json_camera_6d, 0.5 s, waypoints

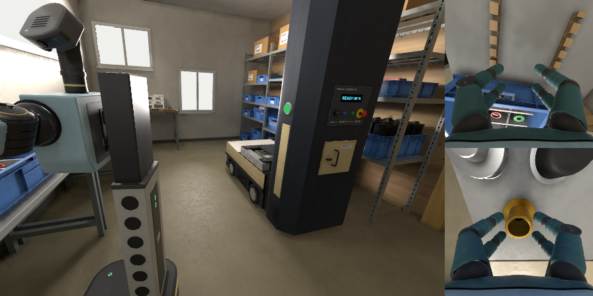R -999 -29 1183, -3 95 30, -95 7 -31, 46, tips 18 -31 131, 19 31 131, -19 31 131, -19 -31 131. L -861 127 259, -3 95 30, -87 12 -47, 47, tips 19 32 131, 19 -32 131, -19 -31 131, -19 32 130. Base. Camera 1220, 3 -95 -30
{"right": {"position": [-0.999, -0.029, 1.183], "rotation": [0.317, 0.297, -0.901, -0.948, 0.068, -0.311], "gripper": 0.046, "thumb": [0.018, -0.031, 0.131], "index": [0.019, 0.031, 0.131], "middle": [-0.019, 0.031, 0.131], "ring": [-0.019, -0.031, 0.131]}, "left": {"position": [-0.861, 0.127, 0.259], "rotation": [0.486, 0.279, -0.828, -0.873, 0.120, -0.472], "gripper": 0.047, "thumb": [0.019, 0.032, 0.131], "index": [0.019, -0.032, 0.131], "middle": [-0.019, -0.031, 0.131], "ring": [-0.019, 0.032, 0.130]}, "base": [0.000, 0.000, 0.000]}

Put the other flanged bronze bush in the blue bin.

{"right": {"position": [-0.999, -0.027, 1.184], "rotation": [0.317, 0.298, -0.900, -0.948, 0.066, -0.312], "gripper": 0.020, "thumb": [0.018, -0.017, 0.131], "index": [0.019, 0.019, 0.131], "middle": [-0.019, 0.018, 0.131], "ring": [-0.019, -0.019, 0.131]}, "left": {"position": [-0.861, 0.127, 0.258], "rotation": [0.486, 0.280, -0.828, -0.873, 0.120, -0.472], "gripper": 0.047, "thumb": [0.019, 0.032, 0.131], "index": [0.019, -0.032, 0.131], "middle": [-0.019, -0.031, 0.131], "ring": [-0.019, 0.032, 0.130]}, "base": [0.000, 0.000, 0.000]}
